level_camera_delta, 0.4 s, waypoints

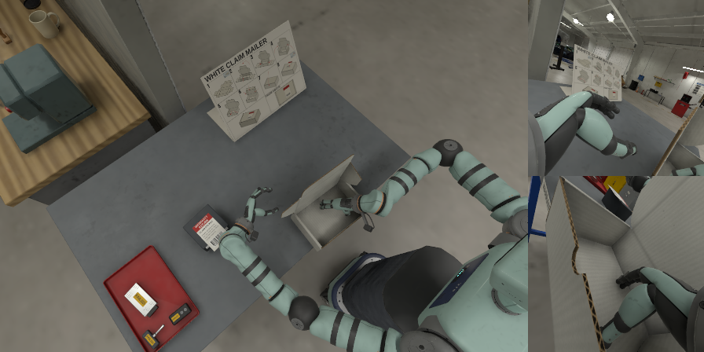R 271 1074 275, -3 100 1, -95 -3 31, 81, tips 13 -9 102, 18 89 104, 4 89 105. L 30 942 278, 88 31 36, 33 13 -93, 55, tips 12 -6 105, 18 -73 106, 3 -73 105. Base. Camera 1887, 0 93 36, 100 0 0

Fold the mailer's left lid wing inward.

R500513501499501498489t499504500i500500500m500492502 L526499478499500500501t500500500i500500500m500500500 B500500500
